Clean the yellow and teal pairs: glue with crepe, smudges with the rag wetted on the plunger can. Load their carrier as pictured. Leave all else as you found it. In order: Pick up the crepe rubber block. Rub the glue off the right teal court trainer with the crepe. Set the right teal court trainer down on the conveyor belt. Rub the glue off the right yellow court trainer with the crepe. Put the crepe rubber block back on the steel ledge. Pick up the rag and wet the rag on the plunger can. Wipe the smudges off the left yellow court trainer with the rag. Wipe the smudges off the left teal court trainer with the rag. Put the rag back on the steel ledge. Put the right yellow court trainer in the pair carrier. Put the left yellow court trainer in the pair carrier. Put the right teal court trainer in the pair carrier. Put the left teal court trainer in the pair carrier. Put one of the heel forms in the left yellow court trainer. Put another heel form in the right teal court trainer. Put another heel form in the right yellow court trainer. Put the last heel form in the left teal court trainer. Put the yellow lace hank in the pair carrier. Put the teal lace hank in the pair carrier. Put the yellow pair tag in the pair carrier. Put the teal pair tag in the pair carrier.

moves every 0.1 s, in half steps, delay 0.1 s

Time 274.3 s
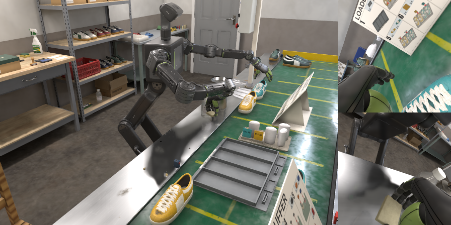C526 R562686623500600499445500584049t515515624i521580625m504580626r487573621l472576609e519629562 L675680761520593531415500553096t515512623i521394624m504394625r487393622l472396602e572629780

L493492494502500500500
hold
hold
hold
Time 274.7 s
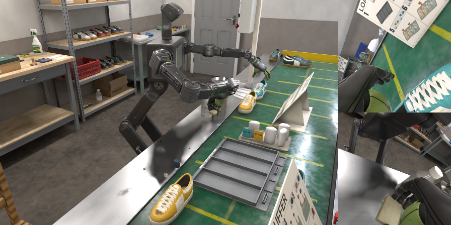C526 R562686624501600500445501583049t515515624i521580625m504580626r487573621l473576609e520629562 L674679763520593532415500552096t515512623i521394624m504394625r487393622l472396602e572629780

hold
hold
hold
hold
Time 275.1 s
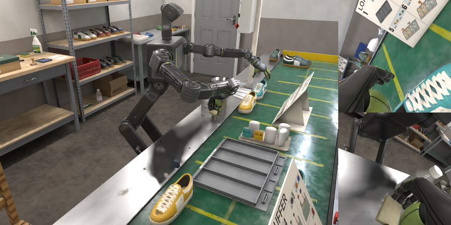C526 R563686624500600500444500583049t515515624i521580625m504580626r487573621l473576609e520629562 L675680763519593532415500552096t515512623i521394624m504394625r487393622l472396602e573629779

hold
L499520504
L501542506500498500500
L501558506
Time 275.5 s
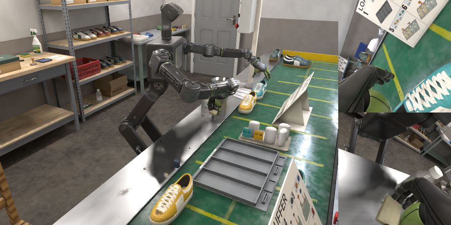C526 R563686624500600500445501583049t515515624i521580625m504580626r487573621l473576609e520629562 L675683764519593532415500552096t515512623i521394624m504394625r487393622l472396602e573631778

L501562504
L498566501
L496564499500500498500
L497558497
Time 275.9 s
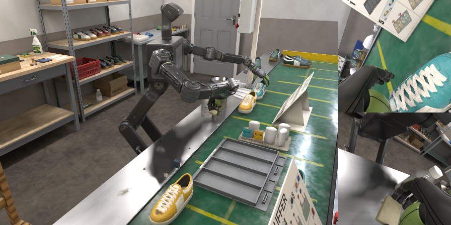C526 R563686624500600500444500583049t515515624i521580625m504580626r487573621l473576609e520629562 L675697764519593532414500552096t515512623i521394624m504394625r487393622l472396602e573637774

L499544498
L498524500
hold
hold
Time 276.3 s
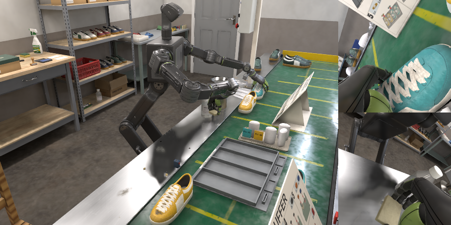C526 R563686624500600500444500583049t515515624i521580625m504580626r487573621l473576609e520629562 L675706764519593532414500552096t515512623i521394624m504394625r487393622l472396602e574640771

hold
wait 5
Lt500496501i500505501m500505500r500505500l500503502
hold
Lt500496501i500507501m500505500r500505500l500503502
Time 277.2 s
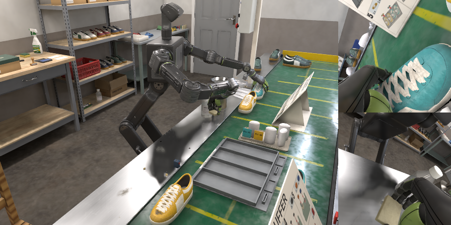C526 R563686624500600500445500583049t515515624i521580625m504580626r487573621l473576609e520629562 L675706764520593532414500552096t515509624i521399625m504398625r488397622l472398604e574640771

Lt500493500i500505500m500505500r500505500l500504502
Lt500494500i500505500m500505500r500505500
Lt500495500i500504500m500505500r500505500l500503501
Rt502524495m501489497 Lt500499500i500505500m500505500r500505500
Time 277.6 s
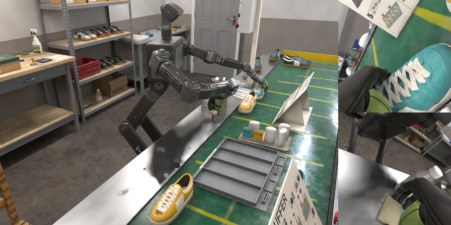C526 R563686624500600500444500583049t515515624i521580625m504580626r487573621l473576609e520629562 L675706765519593532414500552083t515503624i521405625m504404625r488403622l472402606e574640771

Li500505500m500505500r500505500
Li500499500m500505500r500505500l501509503
Li500499500m500505500r500505500l501515504
Lm500505500r500505500
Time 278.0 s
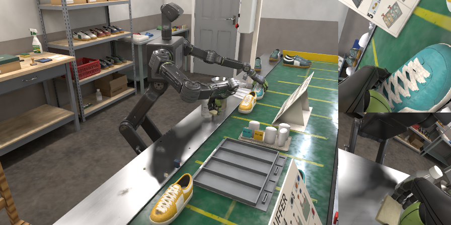C526 R563686624500600500444500583049t516515624i521580625m504580625r487573621l473576609e520629562 L675706764520593532414500552081t515503624i521406625m504409625r488409622l473411608e574640771

Lt500490501i500505500m500502500r500501500l500500501
Lt501471500i500514500m500505499r500503500l500495500
Lt502454496i500522500m500510499r500505500l500497500
Lt502451493i499523499m500512498r500506500l500501500
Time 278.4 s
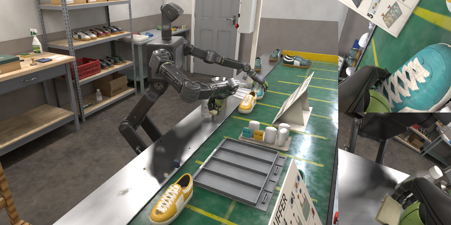C526 R563686624500600500444500583049t516515624i521580625m504580625r487573621l473576609e520629562 L675706765519593532414500552076t515500624i521409625m504410625r488410621l472411609e574640771

Li499525498m500514498r500507500l500501500
L499496498l500501500
Ll500502500
hold
R500494500500504500500 L498480500
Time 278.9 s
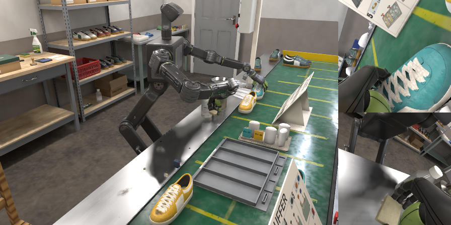C526 R563686624500600500444500583049t516515624i521580625m504580625r487573621l473576609e520629562 L675706765519593532414500552076t515500625i520409625m504410625r487410621l473413609e574639771

R504490501500514500500 L498454500
R510482502500524500500 L498422500
R512478501500532502500 L495398497500498500500
R514476501501536502500 L487390485501494502500
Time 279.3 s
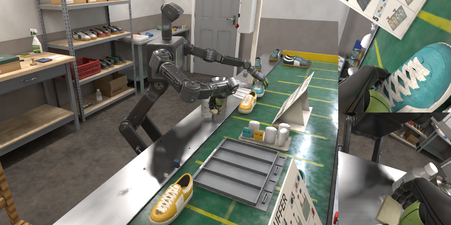C526 R565684625500600499455501590049t516515624i521580625m504580625r487573621l473576609e518628561 L675695764519593532414500552075t517500625i520409625m504410625r487411621l473414609e573634776

R516476504502538500500 L479396466502486507500e507458514
R516476504500538500500 L472410446503478513500
R516474502500538500500 L465426434504472517500t500453492
R516474502501536502500 L461444425504470519500
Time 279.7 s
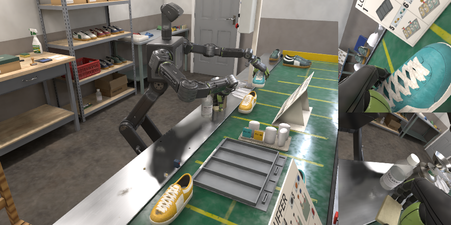C526 R569679626499600499482500598049t516515624i521580625m504580625r487573621l472576609e516627559 L670675757509593536409493541075t517500625i520409625m504410625r487411621l472414609e575627777

R518474502501536502500 L461456423504468519500
R517476504502538500500 L461462423504468519500
R516476504502538500500e492482492 L459464422503468521500t499453492r501507500
R514474503500538500500 L459464424501468521500
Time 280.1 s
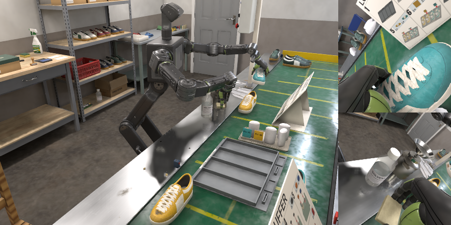C526 R573674626497600501511499599049t516515624i521580625m504580625r487573621l472576609e514624558 L662666741488592538404480518075t517499625i520408625m503410625r487410621l472414609e582624766

R514474503500536500500 L459466424499468520500
R516476504502536500500 L459470424499470520500
R516476504502538500500 L461472425499470520500
R516474504502538500500 L460476427497470520500t498453492e521478429
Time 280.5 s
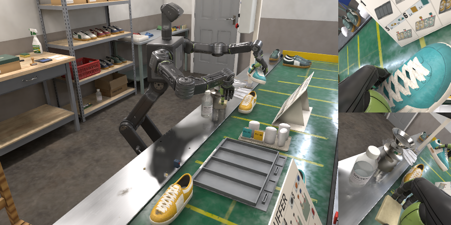C526 R577669627497600502538499593049t516515624i521580625m504580625r487573621l472576609e512621556 L653660725466588532406465496075t516499625i520408625m504410625r487410621l472414609e588621752

R515474506501536502500 L458478426495470521500
R513474505501536502500 L460480429495468521500
R515476506502538500500 L460484429495468519500
R515476506502538500500 L458486428493470519500e506480440
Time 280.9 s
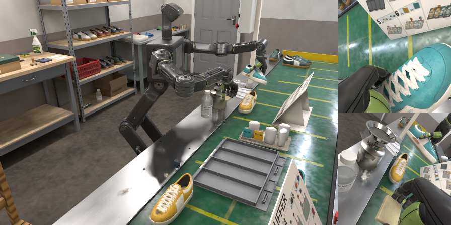C526 R581664628497600503562499579049t516515624i521580625m504580625r487573621l472576609e512618556 L644656708447583519416451476075t516499625i520408625m504410625r487410621l472414609e591618738

R515476506502536500500 L458490428491472519500e506470448
R513476507500536500500 L457490430491470519500e503468455
R513474507500538502500 L457494430491470519500e500470457
R515474508501538502500 L457498432489470518500e499482463
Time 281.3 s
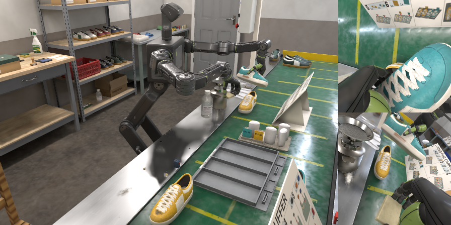C526 R585660629498600505581499558049t516515624i521580625m504580625r487573621l472576609e515616557 L635654691433575501431439462075t516499625i520408625m504410625r487410621l472414609e591612729

R515474506502538500500 L457498430488470518500t498453493i501526499m501514499e496494466
R515476506502536500500 L457502430488470518500e495504468
R515476506502536500500 L455502431488470516500e497504479
R515476508500538500500 L455500431486470515500e499498487
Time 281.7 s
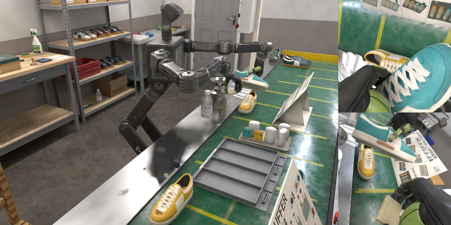C526 R588655630499600507594499534049t516515624i521580625m504580625r487573621l472576609e519614559 L626655675427565479449427453075t515499625i521408625m504410625r488410621l473413609e591612724

R515474508500538500500 L456500434484470515500e502498492
R514476510502538500500 L461502441487474513500e499502496
R515476508502538500500 L468500455489480510500
R513476507500536500500 L480498473492486506500
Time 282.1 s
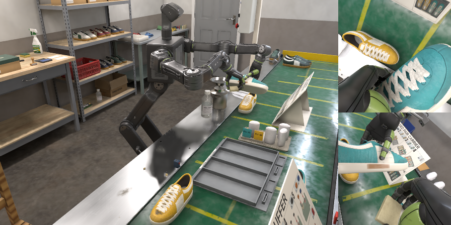C526 R592650631501600508600498505049t516515624i521580625m504580625r487573621l472576609e526611563 L618655660427554459467419452075t514499625i521408625m504410625r488410621l473413609e591613723

R515476506500536500500 L490498489495494503500
R515474508500538500500
R515476508500538500500t500525495r501500500
R515476508500536500500
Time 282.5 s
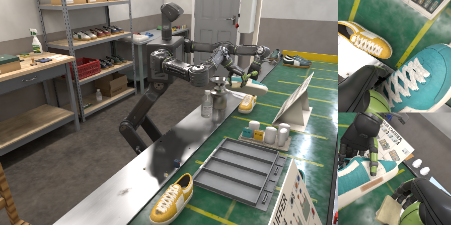C526 R596645632504600508597498477049t516515624i521580625m504580625r487573621l472576609e533608568 L616655657428552454471417453075t514499625i521408625m504410625r488410621l473413609e591614724

R515476506500536500500 Lt500454492l499502501
R511478507500532500500e530482530
R509482506500526500500e523480524
R505488503500516500500e515492516
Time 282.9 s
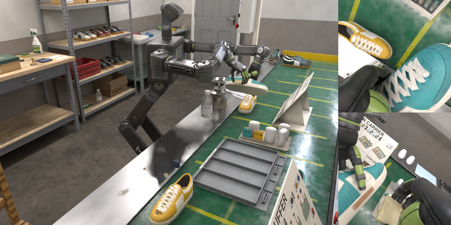C526 R599640634506600507589498454049t515515624i521580625m505580625r488573621l472576609e539605575 L616655657428552454471417453075t514499625i521408625m504410625r488410621l472413610e591614724

Re506496508
hold
hold
hold
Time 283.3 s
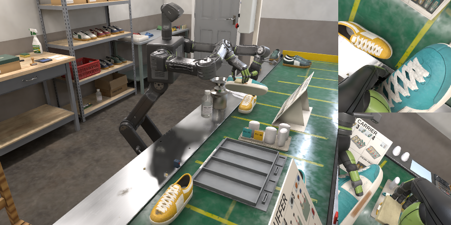C526 R600639634506600506586498449049t515515624i521580625m505580625r488573621l472576609e540604575 L616655657428552454470417453075t514499624i521408625m504410625r488410621l472413610e591614724

Lt501454492i499526498l501502500
hold
R495498503 L497498503
hold
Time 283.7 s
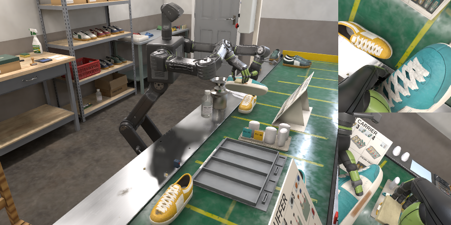C526 R600639634506600506586498450049t515515624i521580625m505580625r488573621l472576609e540604575 L616655657428552454470417453075t515499624i521408625m504410625r488410622l472413609e591614724

hold
Rt502524495m499489497
hold
R501498504
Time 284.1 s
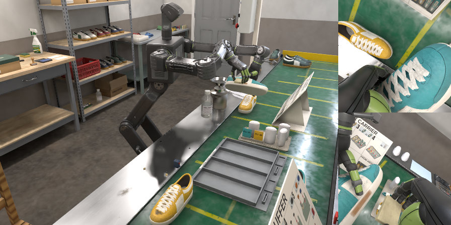C526 R600639634506600506586498450049t516515624i521580625m504580625r488573621l472576609e540604575 L616655658428552454470417453075t515499624i521408625m504410625r488410622l472413609e591614724

R509500521500502502500
R518504535499504504500
R523512543499504506500
R518518535497504503500
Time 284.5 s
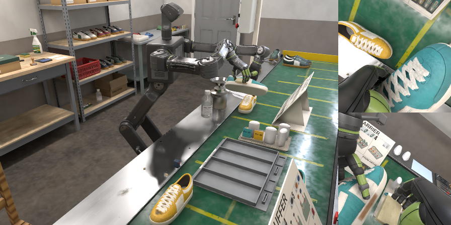C526 R603641640503600506585500448049t516515624i521580625m504579625r488573621l472576609e545604582 L616655658428552454470417453075t515499624i521408625m504410625r488410622l472413609e591614724

R509522521498502501500
R501522506
R496514499
hold
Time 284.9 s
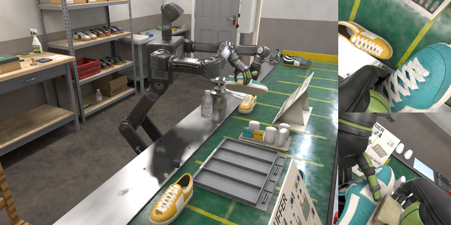C526 R605646642503600505585500447049t516515624i521580625m504579625r488573621l472576609e547607585 L616655658428552454470417453075t515499624i521408625m504410625r488410622l472413609e591614724

hold
hold
R498498501
R498502501
R498506501
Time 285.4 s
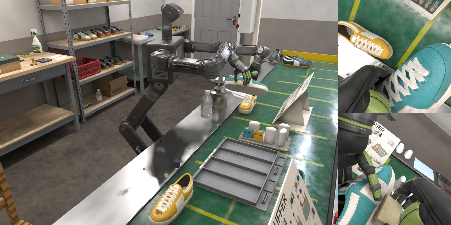C526 R605646642503600505585500447049t516515624i521580625m504579625r488573621l472576609e547607585 L616655658428552454470417453075t515499624i521408625m504409625r488410622l472413609e591614724

R498510501
R498496500
Rt500525495m501490497
hold
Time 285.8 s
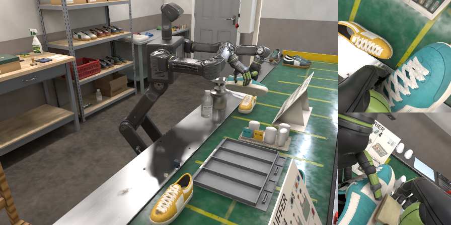C526 R605646642503600505585500447049t516515624i521579625m504579625r488573621l472576609e547607585 L616655658428552454470417453075t516499624i521408625m504409625r488410622l472413609e591614724

hold
R498498501
hold
R500498498
R517498490
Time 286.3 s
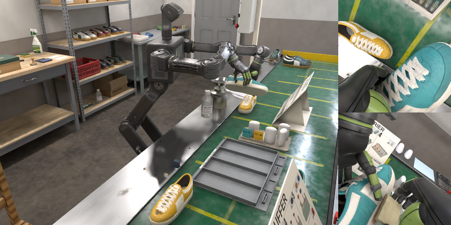C526 R605646642503600505585500447049t515515624i521579625m504580625r488573621l472576609e547607585 L616655658428552454470417453075t516499624i521408625m504409625r488410622l472413609e591614724

R527500484
R502500500
R471500518 Lt497455493i500528499m501516498r500507500l501501500
R454498530
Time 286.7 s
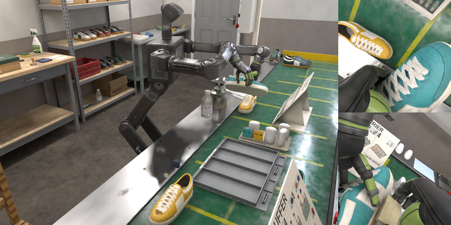C526 R606647642503600505585500447049t514515624i521579625m504580625r488573621l473576609e547608585 L616655658428552454471417453075t517499624i521408625m504409625r488410622l473414609e591614724

R461498526
R493500504
R525502483
R542502471t503526495
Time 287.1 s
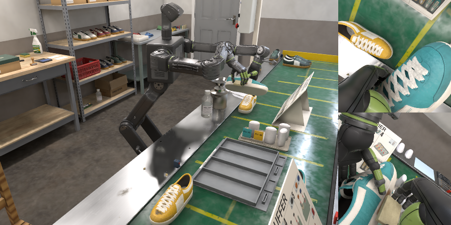C526 R604647644503600505585500447049t514515624i521579625m504579625r488573621l473576609e548608585 L616655658428552454471417453075t516499625i521408625m504409625r488410622l473414609e591614724

R537500476 L496496499
R502500499
R469498519 Lt496455493i500528498
R454498530500500500500
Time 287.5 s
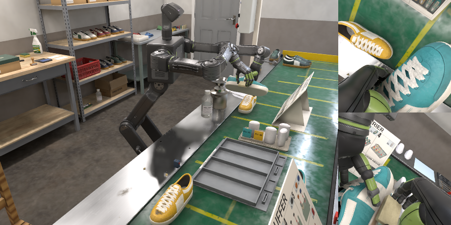C526 R606647642503600505585500447049t516515625i521580625m504580625r488573621l473576609e547609585 L616656658428552454471417452075t515499625i521408625m504409625r487409621l473413609e591614724

R460500527
R492500506
R524502485i499484498m500489497
R539502474
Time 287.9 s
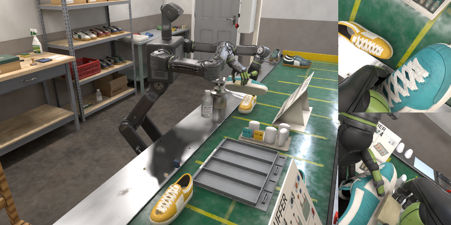C526 R604647644503600505585500447049t515515625i521579625m504579625r488573621l473576609e548609586 L616656658428552454470417452075t516499625i521408625m504409625r488410622l473413609e591614724

R535500475
R503498497i500487498
R471498518
R454498530
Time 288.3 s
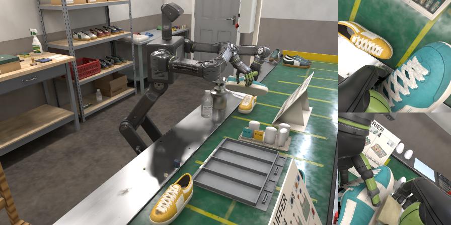C526 R606647642503600505585500447049t516516625i521580625m504579625r488573621l473576609e548609585 L616656658428552454471417452075t514499625i521408625m504409625r487409621l473413609e591614724

R458500527
R492500506 Ll499503501
R524502485
R541502475
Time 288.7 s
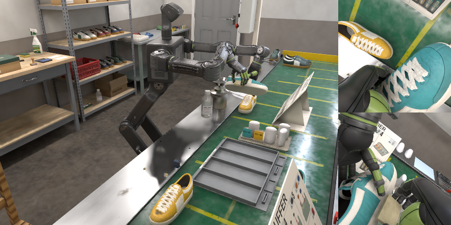C526 R604647644503600505585500447049t515515625i521579625m504579625r488573621l473576609e548610586 L616655658428552454470417452075t516499625i521408625m504409625r487410622l472414609e591614724

R535500475
R503498495
R471498518
R454498530
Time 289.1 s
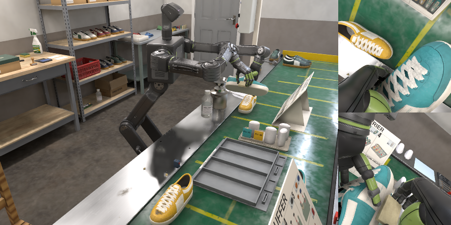C526 R606647642503600505585500447049t516515625i521580625m504579625r488573621l473576609e548610585 L616656658428552454471417452075t515499625i521408625m504409625r487409622l472414609e591614724

R458500527
R490500506
R524502485t499525494i500485498r500500501
R542502473
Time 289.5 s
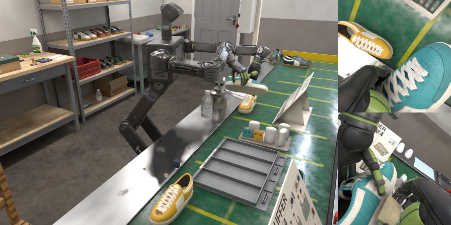C526 R604647644503600505585500447049t515515625i521579625m504579625r488573621l473576609e548611586 L616655658428552454470417453075t516499625i521408625m504409625r487410622l472414610e591614724

R535500475
R503498497t504527495i500488499r500502500
R471498518
R454498528
